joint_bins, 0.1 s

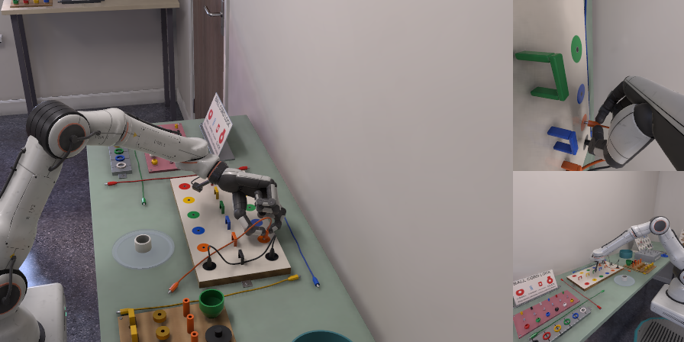R joints -31 29 96 -98 71 33, 709 115 48, 13 -81 -57, 99 13 5, 0, tips 24 51 155, 27 77 156, 9 64 89, -15 61 79, -31 59 72. Torso joints 333. Base. Camera 306 -1035 1002, 25 81 -53, 96 -28 4

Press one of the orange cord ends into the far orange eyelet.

128 128 128 128 128 128 1 129 130 127 128 127 127 128 128 128 128 128 128 128 128 128 128 128 128 128
